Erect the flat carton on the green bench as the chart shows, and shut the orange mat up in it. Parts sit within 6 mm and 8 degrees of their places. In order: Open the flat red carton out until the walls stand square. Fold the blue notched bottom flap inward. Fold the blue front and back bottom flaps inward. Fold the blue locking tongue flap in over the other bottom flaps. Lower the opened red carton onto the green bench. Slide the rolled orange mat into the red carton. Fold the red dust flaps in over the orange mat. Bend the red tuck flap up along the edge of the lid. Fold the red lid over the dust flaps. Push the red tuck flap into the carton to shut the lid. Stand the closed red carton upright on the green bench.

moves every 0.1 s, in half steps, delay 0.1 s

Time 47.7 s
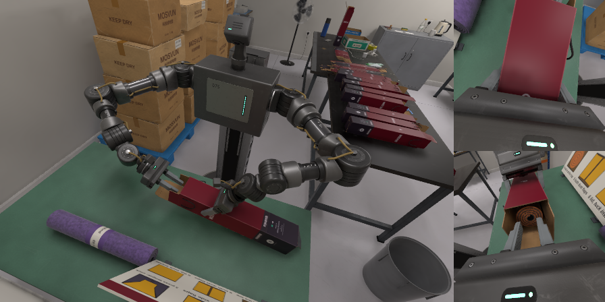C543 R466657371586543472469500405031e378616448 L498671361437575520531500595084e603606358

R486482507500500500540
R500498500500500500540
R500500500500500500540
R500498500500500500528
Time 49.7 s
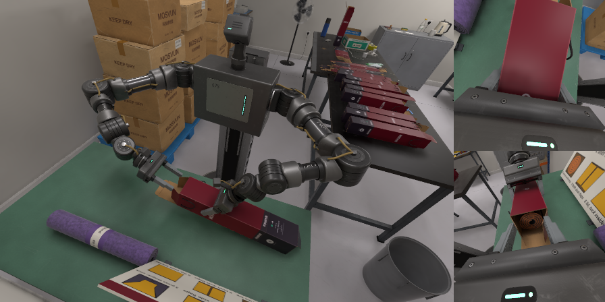C543 R470655370586543472469500405057e379614446 L498672361437575520530500595084e603606358

R502502500500500500490
R509516498500500500490
R517530496500500500490
R516524496500500500490
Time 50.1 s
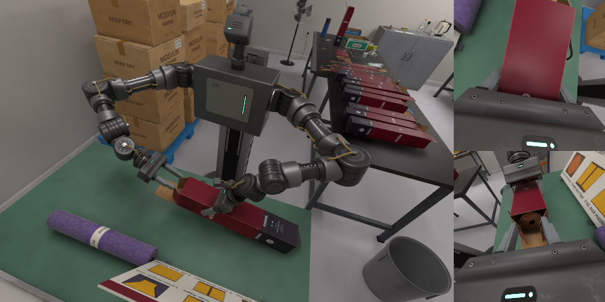C543 R471658370586544472469500405044e380616445 L498672361437575520530500595084e603606358

R506510500500500500490
R502500500500500500478
hold
hold
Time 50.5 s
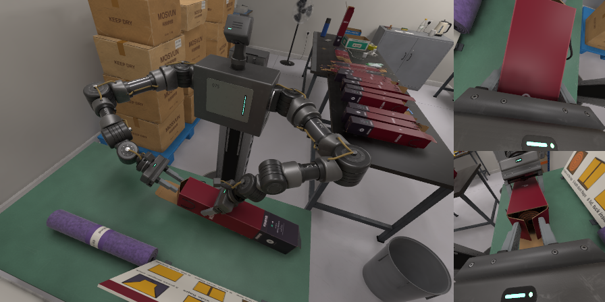C543 R472659369586544473469500405024e381617444 L498672361437575520530500595084e603606358

hold
hold
R502500500
R513510497
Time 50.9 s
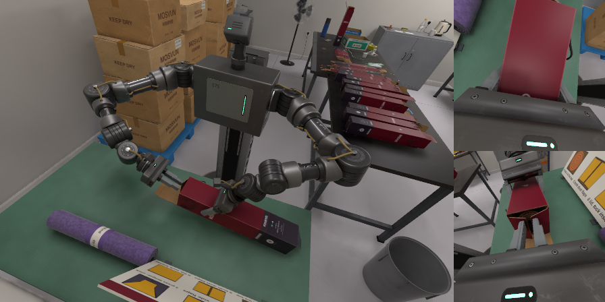C543 R472660369586544473469500405016e381617444 L498672361437575520530500595084e603606358

R527520492
R535528490
R534528490
R522518493
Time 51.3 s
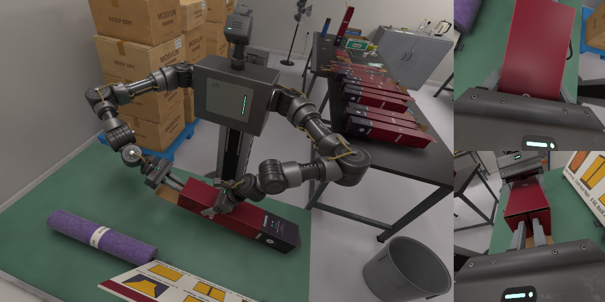C543 R478664368586544473470500405016e384620440 L498672361437575520530500595084e603606358

hold
hold
R500500502
hold
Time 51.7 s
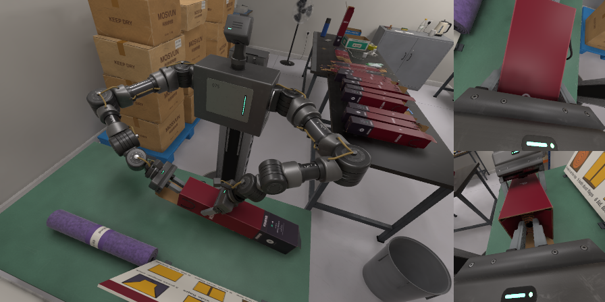C543 R479665367586544473470500405016e385621439 L498671361437575520530500595084e603606358

hold
hold
hold
R500500502
hold
